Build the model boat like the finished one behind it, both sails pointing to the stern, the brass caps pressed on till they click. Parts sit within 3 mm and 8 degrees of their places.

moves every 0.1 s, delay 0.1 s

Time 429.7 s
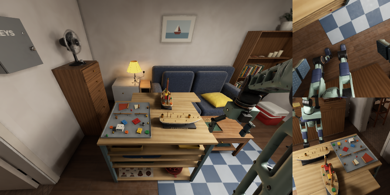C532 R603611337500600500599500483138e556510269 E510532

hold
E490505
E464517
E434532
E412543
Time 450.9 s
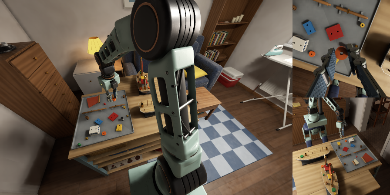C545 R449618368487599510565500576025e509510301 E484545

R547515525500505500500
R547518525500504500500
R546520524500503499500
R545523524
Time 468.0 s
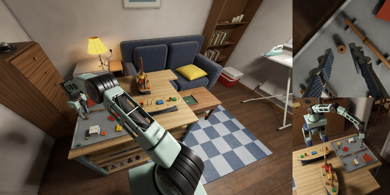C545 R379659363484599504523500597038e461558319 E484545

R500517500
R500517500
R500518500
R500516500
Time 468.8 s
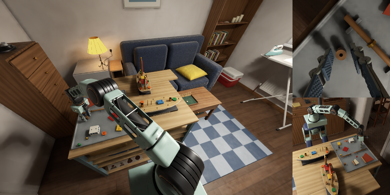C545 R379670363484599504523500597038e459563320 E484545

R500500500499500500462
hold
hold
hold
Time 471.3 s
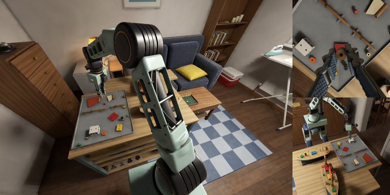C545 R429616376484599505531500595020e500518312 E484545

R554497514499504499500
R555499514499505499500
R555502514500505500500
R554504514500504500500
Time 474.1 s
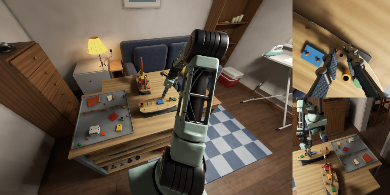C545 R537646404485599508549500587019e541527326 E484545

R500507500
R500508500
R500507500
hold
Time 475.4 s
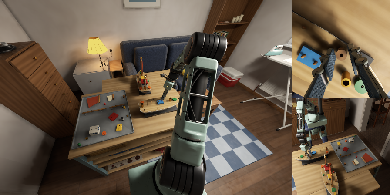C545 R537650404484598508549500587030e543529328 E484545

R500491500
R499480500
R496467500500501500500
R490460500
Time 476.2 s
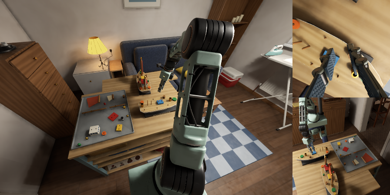C545 R525628404484598509552500586030e536520319 E484545

R448491500500502501500
R447496499500503501500
R446499499501503501500
R446502499501503502500
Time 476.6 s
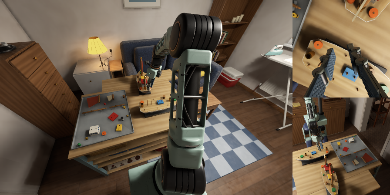C545 R500624403484598511555500583030e525517317 E484545

R447505500501503502500
R447507500
R447509499501502501500
R447511499501503502500
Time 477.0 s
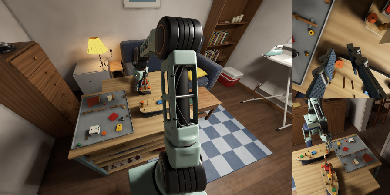C545 R477627403482598513558500581030e516520320 E484545

R447512500501503502500
R448513500501503502500
R448513499501503502500
R448514499501503502500
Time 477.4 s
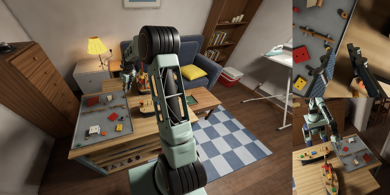C545 R457632403481597514562500579030e508523322 E484545

R449516499501503501500
R450518499501503501500
R449519499502502501500
R450520500502502501500
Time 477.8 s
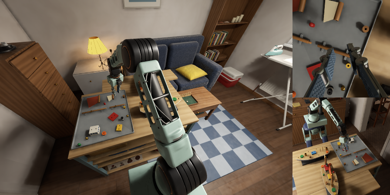C545 R435639402481597516565501576030e495531325 E484545

R451521500501502502500
R452523499501502502500
R455526499501502501500
R459527499501502501500
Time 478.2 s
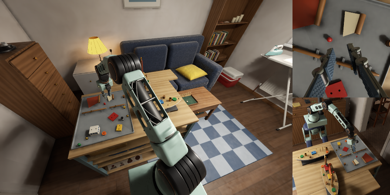C545 R414649402480596518567500574030e481543328 E484545

R471527500
R484523500
R495512501
hold
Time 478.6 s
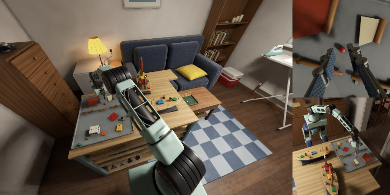C545 R403659401480596518568501573030e472556329 E484545

R500500500
hold
hold
hold
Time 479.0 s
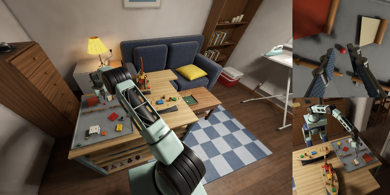C545 R403659401479596519568501573030e472556329 E484545

R501506500
R501513500
R500523500
R499527501
R500521500
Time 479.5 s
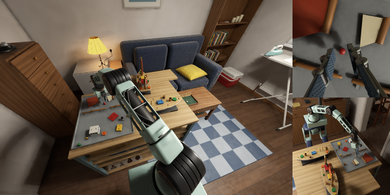C545 R403665401479596519568501573030e471559330 E484545

R500508500
hold
hold
R500500500
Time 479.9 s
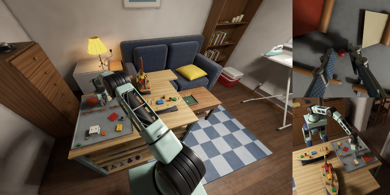C545 R403670401479596519568501573030e470562331 E484545

R500500500500501500470
hold
hold
hold
hold
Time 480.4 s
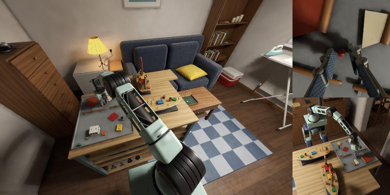C545 R403670401480596519569501572030e470562331 E484545

hold
hold
hold
hold
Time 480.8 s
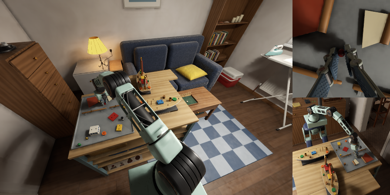C545 R403670401480596519569501572015e470562331 E484545

hold
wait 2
R500490500
R501478500
R502464500
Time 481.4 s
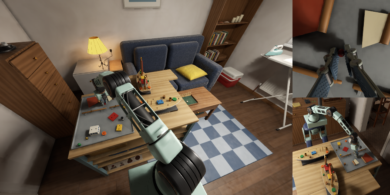C545 R403667401479596519569501572015e471559330 E484545

R504455500
R508449499
R512447499
R517448500
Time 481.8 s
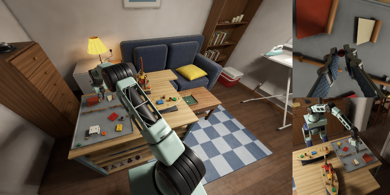C545 R406648401479596519569500572015e476547326 E484545

R522450500
R528452499
R533456499
R538463499
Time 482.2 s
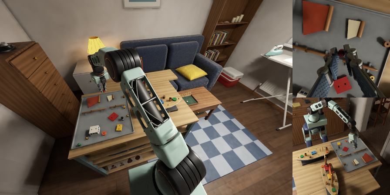C545 R414628401479596519569500572015e483536323 E484545

R544468499
R548473499
R551479499
R553486499500501499500
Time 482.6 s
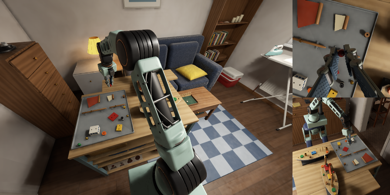C545 R433614401479596519569501573015e495523317 E484545

R554491498
R554496498
R556501498
R556506499
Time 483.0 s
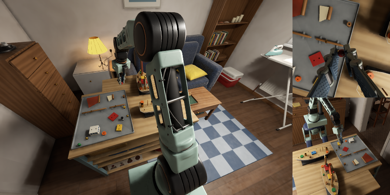C545 R459609400480596520569500572015e510514310 E484545

R555509498
R555514499499501500500
R553517499
R551522499
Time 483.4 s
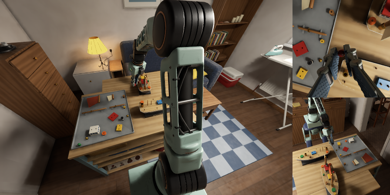C545 R483614400479596519570501571015e519512308 E484545

R549525498
R547530498
R543534499
R535540499
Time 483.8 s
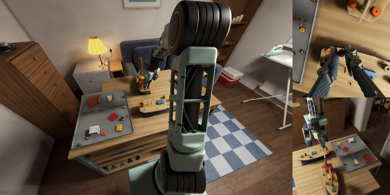C545 R501624399479596519570501571015e525513310 E484545

R527542499e509512518
R517538499
R507528500
R502516500
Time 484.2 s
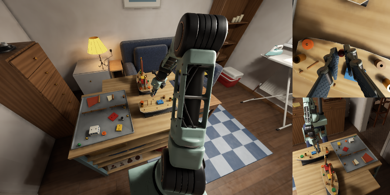C545 R514643399479596519570501572015e531519319 E484545

hold
hold
hold
R500502500
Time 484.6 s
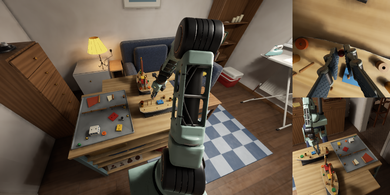C545 R514645399479596519570501571015e531519320 E484545

R500504499501500500500
R500506499
R500506500
R500507501
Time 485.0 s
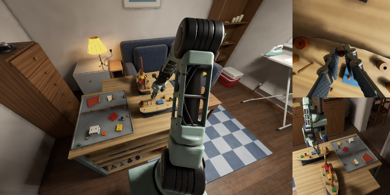C545 R514647399479596520570500571015e531520320 E484545

R500507500
R500506500
R500505500
hold
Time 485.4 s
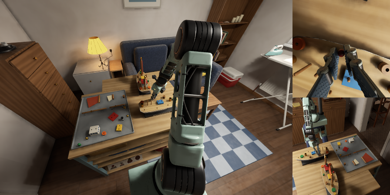C545 R514650399479596520570500571015e532521322 E484545

hold
hold
hold
R500500500500500500510
R500500500500500500509
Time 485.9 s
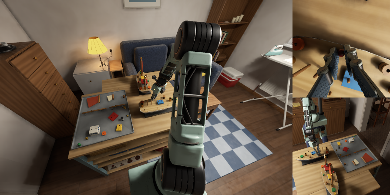C545 R514650399479596520570500571015e532521322 E484545

hold
hold
hold
hold
R500490500
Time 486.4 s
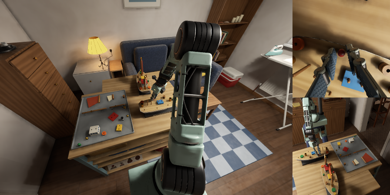C545 R514650399479596520570500571024e532521322 E484545

R499479499
R493467495
R486461490499500500503
R475464482499500499503
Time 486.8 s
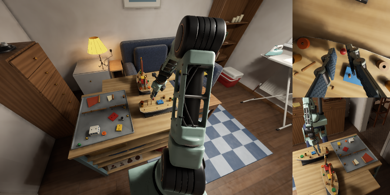C545 R512640397479596520570500571024e529515314 E484545

R466472475499500499506
R459481470498500499500
R456487468498500499503
R456493469498499499500
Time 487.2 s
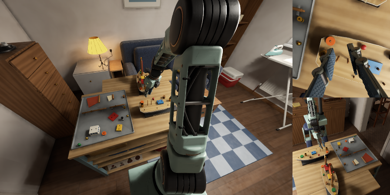C545 R499629388481596519570500571030e523510304 E484545

R456497469499499499503
R455501467498500499500
R455503467498500499500
R456505468498499499500
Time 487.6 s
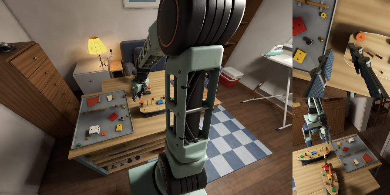C545 R480627374483597517570500571036e517506296 E484545

R457507468498499499506
R457509469
R456512468499500499500
R456514468498499499500
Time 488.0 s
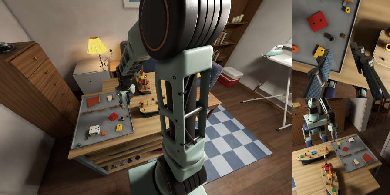C545 R459631358485598515569500572042e508506293 E484545

R457516469
R458518470499500500500
R459521471499500499500
R461525471
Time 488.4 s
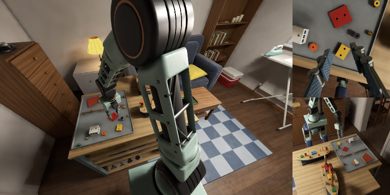C545 R441638344487598513569499572042e497510294 E484545

R463529473498499500500
R468533476
R474537481499500500500
R484534488
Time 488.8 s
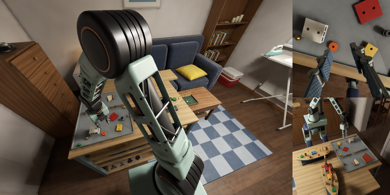C545 R427650334488599511569500573042e486515295 E484545

R492527494500500500500
R498514499
hold
R501500500
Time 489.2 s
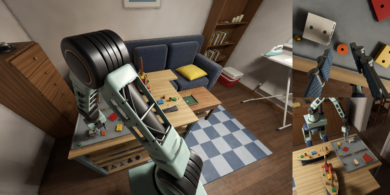C545 R423661331489599511569500573042e477522297 E484545

hold
R500501500
R500506500
R500513500
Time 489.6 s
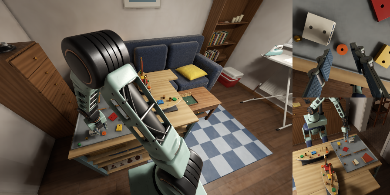C545 R423661331488599511569500573042e477522297 E484545

R500519500499499500500
R500521500
R500516500500500500500
R500507500
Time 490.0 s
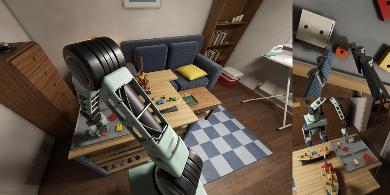C545 R423670331488599510568501573042e472527300 E484545

hold
R501500500
R500500500500500500460
R500500500500500500460
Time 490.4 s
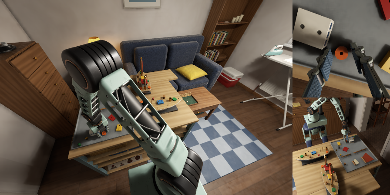C545 R423671331488599511568500573042e472527300 E484545

R500500500500500500460
R500500500500500500465
hold
hold
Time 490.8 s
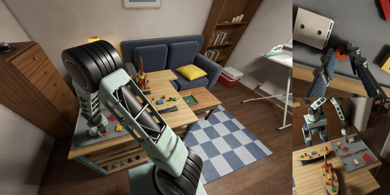C545 R423671331488599511568500573027e472527300 E484545

hold
hold
R500490500
R501478500
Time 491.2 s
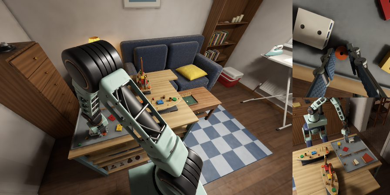C545 R423669331488599511568500573027e473526300 E484545

R502465500
R502456501
R505449503
R509447505
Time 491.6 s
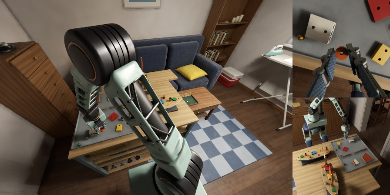C545 R424654331488599511568500573027e480519296 E484545

R513447507
R517449510
R523454513
R530459517500501500500
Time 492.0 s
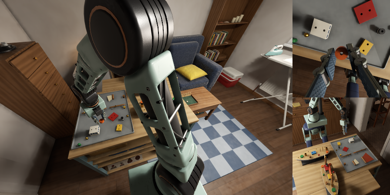C545 R430631335488599511568500573027e495509290 E484545

R538468521
R543478523
R546489525500501499500
R548497526
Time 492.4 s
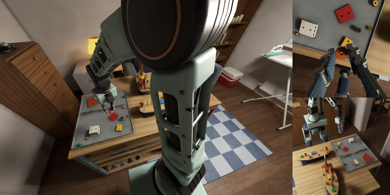C545 R449618345488599511569501572027e510503283 E484545

R548506526
R547512526
R546517525500501499500
R545521524
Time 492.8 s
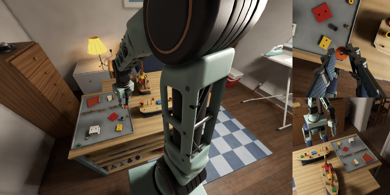C545 R467622355488599511569501572027e513503284 E484545

R543525523
R542528523
R540532521
R536533519
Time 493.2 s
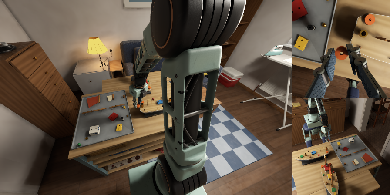C545 R486633365488599510570501572027e515506293 E484545

R525529513
R514524507
R505514502
hold
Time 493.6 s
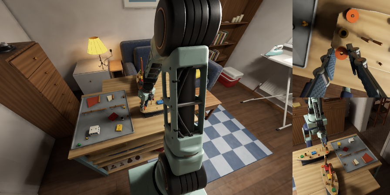C545 R495645370488599510570501572027e516510304 E484545

hold
hold
R500500500
R500501500
R500504500
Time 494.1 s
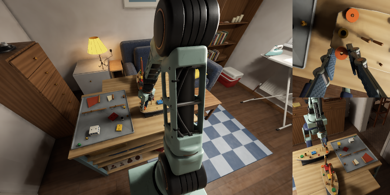C545 R495645370488599511570500572027e516510305 E484545

R500505500
R500506500
R500506500
R500507500
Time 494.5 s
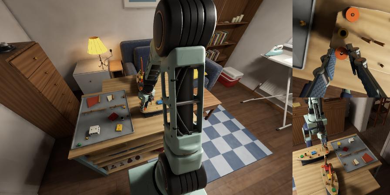C545 R495648370488599511570500572027e516511307 E484545

R500507500
R500507500
R500506500
hold
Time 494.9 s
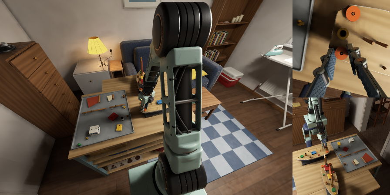C545 R495651370488599511570500572027e516513309 E484545

hold
hold
hold
R500500500500500500510
R500500500500500500509
